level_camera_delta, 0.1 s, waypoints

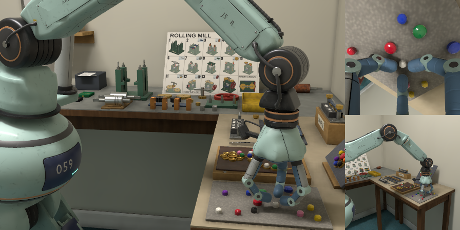R 193 354 709, 0 100 0, 99 0 12, 19, tips 0 -17 132, 15 9 133, -15 9 133. Camera 367, 0 25 97, 100 1 0

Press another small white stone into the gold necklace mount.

R500500501500500500501t500499500i501499500m500500500
